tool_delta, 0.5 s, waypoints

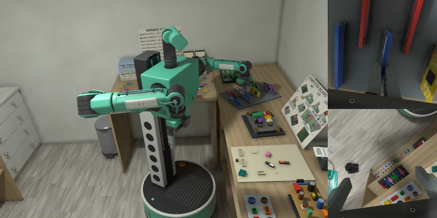R -9 726 961, 0 100 0, 56 0 83, 110. L 484 1020 1835, 0 100 0, 94 0 35, 6. Base. Camera 1085, -6 51 86, 99 11 0

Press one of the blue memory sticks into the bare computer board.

R500500500 L628561476501500515494 B500500500
